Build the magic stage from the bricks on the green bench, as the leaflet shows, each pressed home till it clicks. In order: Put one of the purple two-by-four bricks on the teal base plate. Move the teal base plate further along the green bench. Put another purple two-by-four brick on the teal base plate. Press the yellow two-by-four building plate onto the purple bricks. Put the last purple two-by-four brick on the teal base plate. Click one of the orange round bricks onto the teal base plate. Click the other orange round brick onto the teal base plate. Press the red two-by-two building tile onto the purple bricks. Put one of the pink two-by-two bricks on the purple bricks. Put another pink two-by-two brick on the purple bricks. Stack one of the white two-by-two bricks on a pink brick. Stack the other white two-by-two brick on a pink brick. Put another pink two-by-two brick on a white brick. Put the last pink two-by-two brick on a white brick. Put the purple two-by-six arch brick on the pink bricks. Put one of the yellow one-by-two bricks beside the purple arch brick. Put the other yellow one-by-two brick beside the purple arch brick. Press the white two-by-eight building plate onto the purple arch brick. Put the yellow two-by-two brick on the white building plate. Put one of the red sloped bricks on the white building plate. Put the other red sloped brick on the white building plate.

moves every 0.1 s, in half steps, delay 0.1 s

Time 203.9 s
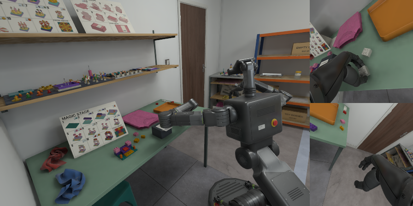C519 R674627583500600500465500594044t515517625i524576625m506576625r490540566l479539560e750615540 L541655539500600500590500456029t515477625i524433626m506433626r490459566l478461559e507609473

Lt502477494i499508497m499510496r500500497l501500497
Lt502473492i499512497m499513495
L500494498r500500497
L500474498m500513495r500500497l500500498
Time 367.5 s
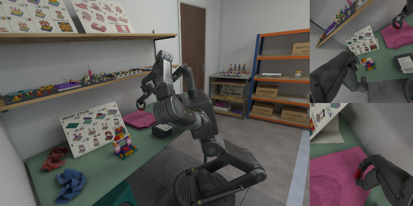C519 R455628578499600500403499526026t515524624i524565625m507565625r490543556l478542551e527623620 L487559462500600500591500458028t516483606i516423607m506456574r490460566l479461560e507556387

R571504485500504500500e550452536
R590506540498506500500e609454557
R595506572498506500500
R590504582498506500500
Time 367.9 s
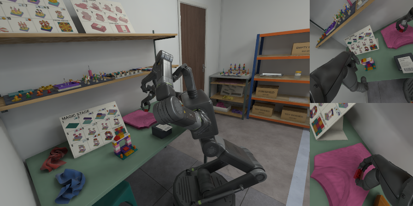C519 R469629576499600500405499530026t515524624i524565625m507565625r490543556l478542551e533615625 L488559462500600500591500458028t516483606i516423607m506456574r490460566l479461560e507556387

R584502580
R580502576500504498500
R579502574500504498500e681370472
R582502576500506500500e666388446
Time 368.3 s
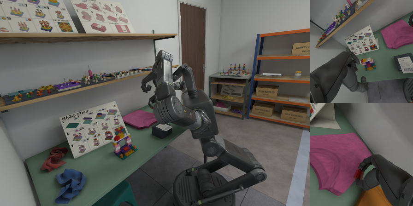C519 R485631592499600500405499533026t515524624i524565625m507565625r490543556l478542551e569596631 L488559462500600500591500458028t516483606i516423607m506456574r490460566l479461560e507556387

R580500576e649418433
R573500571500504500500e621448434
R559502557498504500500
R542506542500504500500
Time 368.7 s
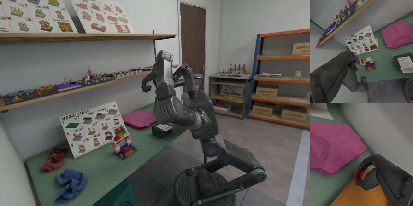C519 R501631607499600500406499535026t515524624i524565625m507565625r490543556l478542551e598578619 L488559462500600500591500458028t516483606i516423607m506456574r490460566l479461560e507556387

R523512523
R510514510
hold
R500502498
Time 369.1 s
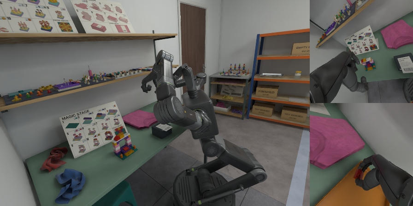C519 R505634611499600500407499537026t515524624i524565625m507565625r490543556l478542551e606576613 L488559462500600500591500458028t516483606i516423607m506456574r490460566l479461560e507556387

hold
hold
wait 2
R498500500
hold
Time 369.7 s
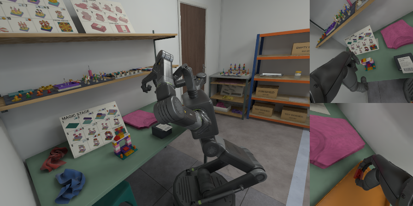C519 R505634611499600500407499537026t515524624i524565625m507565625r490543556l478542551e606576613 L488559462500600500591500458028t516483606i516423607m506456574r490460566l479461560e507556387

R498500500
hold
hold
hold
B502504502
